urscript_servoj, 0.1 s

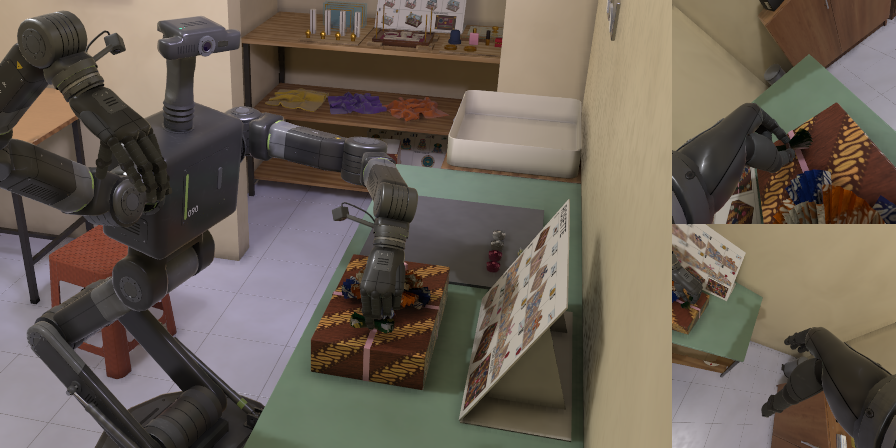R joints 19 125 28 74 120 -96 2, 353 -484 481, 0 0 -100, 100 0 0, 96, tips 15 -12 123, 21 106 124, 4 106 125, -13 107 122, -28 104 102. L joints 97 2 -80 58 97 -63 -22, 578 -130 113, 0 0 -100, -26 97 0, 2, tips 15 -33 124, 16 -57 126, 7 -45 62, -10 -43 56, -22 -42 50. Torso joints 199. Base. Camera 1149 -1321 977, -43 78 -45, 87 49 1
servoj([0.3269, 2.1751, 0.4878, 1.2914, 2.0966, -1.6687, 0.0267]) # right
rq_move(0) # right
set_thumb([0.015, -0.012, 0.123]) # right
set_index([0.021, 0.106, 0.124]) # right
set_middle([0.004, 0.106, 0.125]) # right
set_ring([-0.013, 0.107, 0.122]) # right
set_little([-0.028, 0.104, 0.102]) # right
servoj([1.6904, 0.0314, -1.3941, 1.0094, 1.6886, -1.0985, -0.3823]) # left
rq_move(248) # left
set_thumb([0.015, -0.033, 0.124]) # left
set_index([0.016, -0.057, 0.126]) # left
set_middle([0.007, -0.045, 0.062]) # left
set_ring([-0.010, -0.043, 0.056]) # left
set_little([-0.022, -0.042, 0.050]) # left
set_torso([0.199])
set_base([0.000, 0.000, 0.0000])

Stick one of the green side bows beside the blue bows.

servoj([1.6722, 0.0289, -1.3997, 1.0097, 1.6776, -1.0839, -0.3849]) # left
rq_move(255) # left
set_thumb([0.016, -0.045, 0.121]) # left
set_index([0.018, -0.044, 0.122]) # left
set_base([0.000, 0.000, 0.0001])
